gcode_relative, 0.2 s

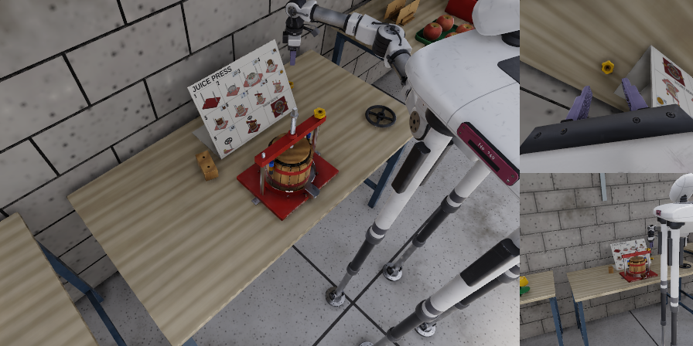R 894 112 881, 0 -2 -100, -91 42 -1, 54. Base. Camera -228 721 1806, 54 -22 -81, -38 -93 0

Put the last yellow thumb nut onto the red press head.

G91 G1 X0.3 Y-0.2 Z-43.7 A0.0 B0.2 C3.0 S53.9
